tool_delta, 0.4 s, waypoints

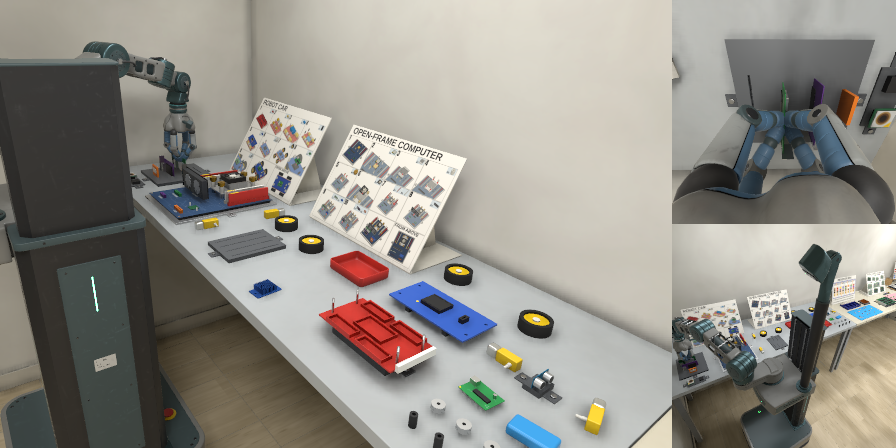R -532 494 1740, -1 100 -1, -99 -1 14, 2, tips 0 -9 156, 10 0 156, 0 12 157, -10 0 156. Base. Camera 558, 2 39 92, 100 -5 0

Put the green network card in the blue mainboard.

R518499446501499500498t500528480i462500467m500458463r540500465 B500500500
